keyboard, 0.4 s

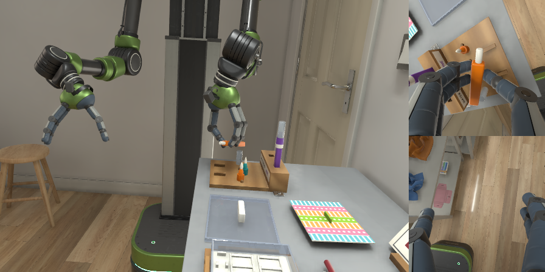R -329 256 814, 14 83 -54, -98 3 -20, 126, tips 0 -75 146, 12 74 147, -12 74 147. L 76 235 784, 18 94 -28, -77 31 55, 12, tips 0 15 145, 12 -14 147, -12 -14 147. Base. Camera 330, 2 28 96, 100 -6 0

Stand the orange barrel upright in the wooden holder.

L> d10 r11 w3 k8 e35 l11 x12
